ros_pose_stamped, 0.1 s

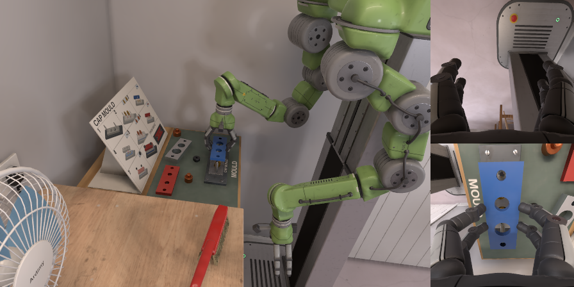R 337 -119 903, 0 0 -100, 100 -3 0, 49, tips 18 -32 146, 18 33 146, -18 33 146, -18 -33 146. L 98 190 695, -17 0 -99, 0 -100 0, 126, tips 18 74 147, 18 -74 147, -18 -74 147, -18 74 147. Base. Camera 368 857 1520, -1 -85 -53, -99 -5 10
right_pose: {position: {x: 0.3371, y: -0.1186, z: 0.9026}, orientation: {x: -0.717, y: -0.697, z: -0.001, w: 0.000}}
right_gripper: {position: 0.0492}
right_thumb: {thumb_x: 0.0184, thumb_y: -0.0324, thumb_z: 0.1460}
right_index: {index_x: 0.0184, index_y: 0.0328, index_z: 0.1462}
right_middle: {middle_x: -0.0184, middle_y: 0.0327, middle_z: 0.1462}
right_ring: {ring_x: -0.0184, ring_y: -0.0326, ring_z: 0.1462}
left_pose: {position: {x: 0.0978, y: 0.1897, z: 0.6954}, orientation: {x: -0.996, y: 0.000, z: 0.086, w: 0.001}}
left_gripper: {position: 0.1261}
left_thumb: {thumb_x: 0.0184, thumb_y: 0.0740, thumb_z: 0.1466}
left_index: {index_x: 0.0184, index_y: -0.0741, index_z: 0.1465}
left_middle: {middle_x: -0.0184, middle_y: -0.0741, middle_z: 0.1465}
left_ring: {ring_x: -0.0184, ring_y: 0.0741, ring_z: 0.1465}
base: {forward: 0.0000, left: 0.0000, turn_left: 0.000}

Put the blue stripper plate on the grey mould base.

right_pose: {position: {x: 0.3372, y: -0.1179, z: 0.9024}, orientation: {x: -0.717, y: -0.697, z: -0.002, w: 0.000}}
right_gripper: {position: 0.0345}
right_thumb: {thumb_x: 0.0184, thumb_y: -0.0047, thumb_z: 0.1363}
right_index: {index_x: 0.0184, index_y: -0.0092, index_z: 0.1292}
right_middle: {middle_x: -0.0184, middle_y: -0.0093, middle_z: 0.1292}
right_ring: {ring_x: -0.0184, ring_y: 0.0089, ring_z: 0.1287}
base: {forward: 0.0001, left: 0.0000, turn_left: 0.000}
